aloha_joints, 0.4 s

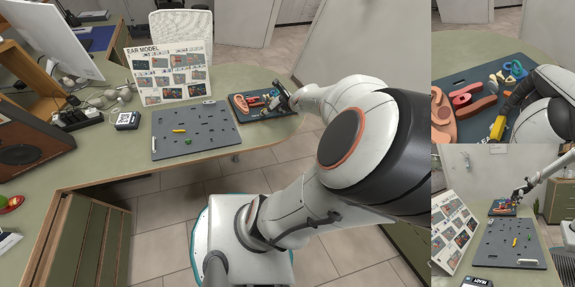R joints 24 -4 129 44 23 -24, 588 -109 67, 27 42 -87, 80 -60 -5, 26, tips 22 35 176, 22 101 178, 9 64 89, -14 60 80, -31 59 72. Torso joints 297. Camera 12 156 602, 56 0 -83, 0 -100 0
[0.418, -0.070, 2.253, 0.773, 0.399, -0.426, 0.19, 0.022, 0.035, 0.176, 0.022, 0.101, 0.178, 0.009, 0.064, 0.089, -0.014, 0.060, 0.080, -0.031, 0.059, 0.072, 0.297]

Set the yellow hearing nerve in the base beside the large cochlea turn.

[0.311, -0.051, 2.159, 0.047, 0.457, 0.249, 0.08, 0.022, 0.044, 0.175, 0.023, 0.092, 0.176, 0.009, 0.064, 0.089, -0.014, 0.061, 0.080, -0.030, 0.059, 0.072, 0.297]
